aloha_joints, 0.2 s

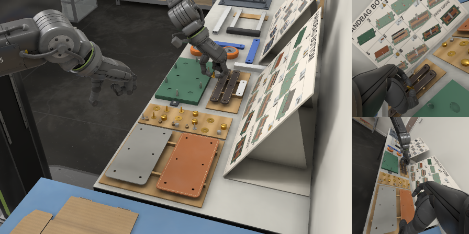R joints 122 69 -112 118 109 -55 -10, 457 -207 206, 0 1 -100, 57 82 0, 39, tips 12 4 96, 13 75 97, 5 37 62, -8 34 55, -18 33 50. L joints 92 48 -107 105 51 -57 71, 571 178 52, 1 0 -100, -100 4 -1, 3, tips 15 -28 90, 15 -49 92, 5 -37 54, -8 -35 48, -18 -34 44. Torso joints 646. Base. Camera 794 -787 663, -27 75 -61, 95 32 -2
[1.605, 0.833, -1.862, 1.840, 0.885, -0.997, 1.236, 0.04, 0.015, -0.028, 0.090, 0.015, -0.049, 0.092, 0.005, -0.037, 0.054, -0.008, -0.035, 0.048, -0.018, -0.034, 0.044, 2.124, 1.210, -1.955, 2.066, 1.903, -0.959, -0.166, 0.48, 0.012, 0.004, 0.096, 0.013, 0.075, 0.097, 0.005, 0.037, 0.062, -0.008, 0.034, 0.055, -0.018, 0.033, 0.050, 0.646, 0.000, 0.000, 0.000]

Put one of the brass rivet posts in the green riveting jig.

[1.609, 0.939, -1.868, 1.902, 0.888, -0.983, 1.195, 0.00, 0.015, -0.031, 0.089, 0.016, -0.046, 0.090, 0.005, -0.038, 0.054, -0.008, -0.034, 0.049, -0.018, -0.034, 0.044, 2.124, 1.209, -1.955, 2.066, 1.902, -0.959, -0.165, 0.48, 0.012, 0.004, 0.096, 0.013, 0.075, 0.097, 0.005, 0.037, 0.063, -0.008, 0.034, 0.055, -0.018, 0.033, 0.049, 0.646, 0.000, 0.000, 0.000]
